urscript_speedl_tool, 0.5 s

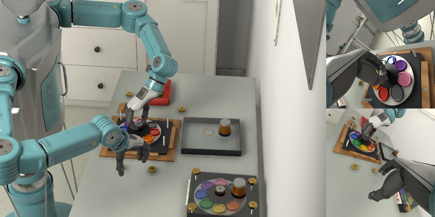R -102 1057 1238, 0 100 0, 67 0 74, 70, tips 15 4 125, 24 89 126, 6 89 125. L -92 1088 1488, 0 100 0, 77 0 63, 19, tips 15 -30 124, 24 -65 125, 6 -63 125. Base. Camera 1150, 0 57 82, 100 1 0

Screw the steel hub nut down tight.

speedl(in_tool([0.000, 0.000, 0.000, 0.00, 0.00, 0.00]), a=5) # right
rq_move(69) # right
set_thumb([0.000, 0.000, 0.000]) # right
set_index([0.000, 0.000, 0.000]) # right
set_middle([0.000, 0.000, 0.000]) # right
speedl(in_tool([0.001, -0.001, 0.000, 0.00, -0.01, 2.07]), a=5) # left
rq_move(244) # left
set_thumb([0.000, -0.004, -0.001]) # left
set_index([0.000, 0.000, 0.000]) # left
set_middle([0.000, 0.000, 0.000]) # left
set_base([0.000, 0.000, 0.000])
